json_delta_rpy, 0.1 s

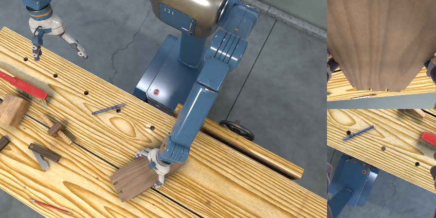R 563 -216 292, 28 16 -95, 45 -89 -2, 126, tips 0 -75 146, 12 74 147, -12 74 147. L 731 183 37, 38 -24 -89, 51 86 -1, 109, tips 0 62 146, 12 -64 148, -12 -63 147. Camera 744 257 1040, -24 -13 -96, -49 87 0

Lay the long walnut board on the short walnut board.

{"left": {"position": {"x": -0.1, "y": 0.4, "z": -0.3}, "grip": 0.74}}
